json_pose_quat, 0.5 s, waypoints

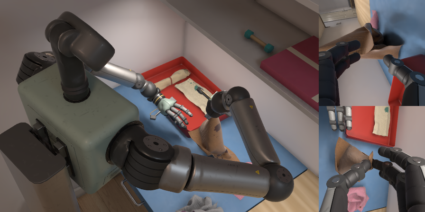R 574 -91 306, 46 41 -78, 87 -1 50, 0, tips 0 -11 145, 23 19 146, 0 7 146, -23 20 146. L 564 36 117, 0 -96 -27, 21 26 -94, 40, tips 0 29 145, 23 -28 147, 0 -28 147, -23 -73 144. Base. Camera -284 -606 1349, 50 47 -73, 69 -73 1
{"right": {"position": [0.574, -0.091, 0.306], "rotation": [0.034, 0.632, 0.702, 0.327], "gripper": 0.000, "thumb": [0.000, -0.011, 0.145], "index": [0.023, 0.019, 0.146], "middle": [0.000, 0.007, 0.146], "ring": [-0.023, 0.020, 0.146]}, "left": {"position": [0.564, 0.036, 0.117], "rotation": [0.063, 0.085, 0.792, -0.602], "gripper": 0.040, "thumb": [0.000, 0.029, 0.145], "index": [0.023, -0.028, 0.147], "middle": [0.000, -0.028, 0.147], "ring": [-0.023, -0.073, 0.144]}, "base": [0.000, 0.000, 0.000]}

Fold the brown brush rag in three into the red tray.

{"right": {"thumb": [0.000, -0.008, 0.144], "middle": [0.000, -0.001, 0.142]}, "left": {"position": [0.563, 0.023, 0.114], "gripper": 0.039, "ring": [-0.023, -0.080, 0.143]}}
